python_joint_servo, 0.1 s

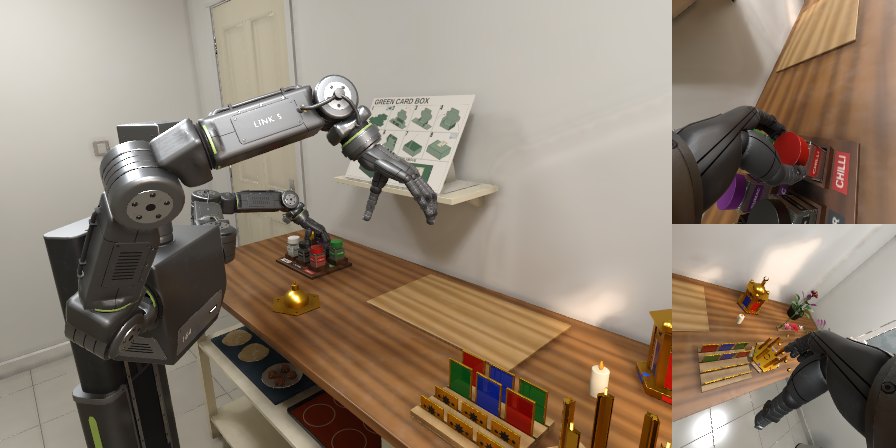R joints 151 15 -130 65 126 -73 36, 568 -107 1299, 0 0 -100, 100 0 0, 81, tips 13 -10 103, 18 89 104, 3 90 105, -11 90 102, -24 88 86. L joints 79 128 -89 90 121 -52 -42, 216 672 950, 0 0 -100, -99 -11 0, 40, tips 16 -12 105, 19 -65 105, 6 -64 105, -8 -34 49, -18 -33 44. Torso joints 670. Base. Camera 619 -787 1491, -21 93 -29, 98 20 -5
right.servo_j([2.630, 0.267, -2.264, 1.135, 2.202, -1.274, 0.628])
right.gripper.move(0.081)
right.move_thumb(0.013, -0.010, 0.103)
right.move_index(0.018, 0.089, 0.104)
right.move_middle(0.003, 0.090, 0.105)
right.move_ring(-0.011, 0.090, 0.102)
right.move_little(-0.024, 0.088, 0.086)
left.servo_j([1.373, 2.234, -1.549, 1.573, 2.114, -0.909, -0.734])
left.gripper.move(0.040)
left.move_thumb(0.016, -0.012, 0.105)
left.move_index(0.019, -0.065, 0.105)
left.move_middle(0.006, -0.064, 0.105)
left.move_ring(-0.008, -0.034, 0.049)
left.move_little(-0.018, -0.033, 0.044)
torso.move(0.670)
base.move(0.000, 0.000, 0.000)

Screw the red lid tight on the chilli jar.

right.servo_j([2.631, 0.267, -2.264, 1.136, 2.202, -1.275, 0.629])
left.servo_j([1.295, 2.266, -1.535, 1.645, 2.049, -0.793, -0.531])
left.gripper.move(0.026)
left.move_thumb(0.010, -0.034, 0.100)
left.move_index(0.019, -0.053, 0.104)
left.move_middle(0.005, -0.055, 0.103)
left.move_ring(-0.009, -0.035, 0.047)
left.move_little(-0.017, -0.034, 0.043)
